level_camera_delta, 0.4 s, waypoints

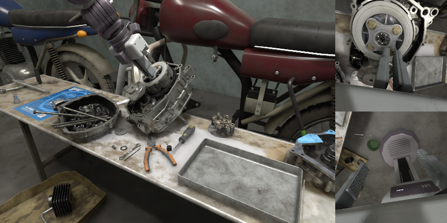R 9 -87 33, 0 100 0, 29 0 -96, 104. L -50 221 659, 54 80 26, 71 -26 -65, 9. Camera 406, 0 47 88, 100 0 0

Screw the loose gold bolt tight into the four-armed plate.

R500500500500500500500 L501500502560588529491
